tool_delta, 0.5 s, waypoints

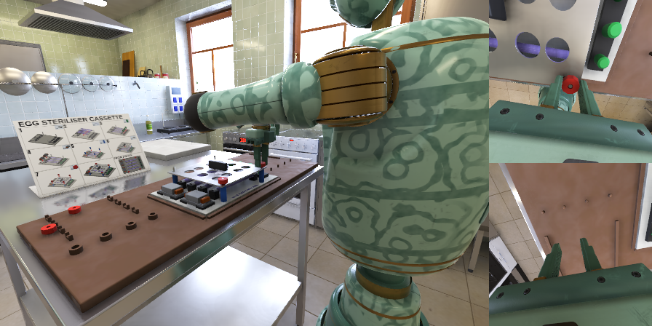R 135 159 1114, 0 100 0, -60 0 -80, 34. L 53 220 818, 0 100 0, 66 0 75, 28. Base. Camera 323, -1 26 97, 100 3 0

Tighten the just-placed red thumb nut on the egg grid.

R500501500499500499500 L499500500500500633491 B500500500
